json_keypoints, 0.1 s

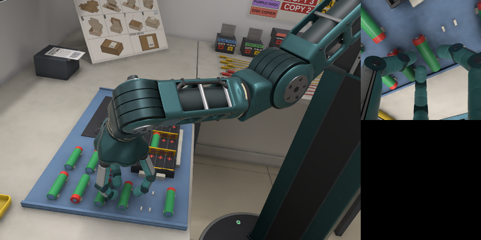R 558 -161 857, 0 0 -100, 22 98 0, 28, tips 0 -16 152, 30 17 153, -14 8 153. Base. Camera 769 194 1296, -59 -60 -54, -77 62 14
{"arm": {"points": [558.0, -161.4, 977.1, 553.0, -184.5, 857.0, 563.6, -137.3, 857.2], "thumb": [0.0, -16.3, 152.2], "index": [30.2, 17.5, 152.7], "middle": [-14.0, 8.1, 152.7]}, "base": [0.0, 0.0, 0.000]}

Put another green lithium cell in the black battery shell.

{"arm": {"points": [558.2, -160.4, 966.0, 553.2, -183.4, 845.9, 563.8, -136.5, 846.2], "index": [30.0, 17.3, 153.3], "middle": [-13.9, 8.1, 152.7]}, "base": [0.1, 0.0, 0.000]}
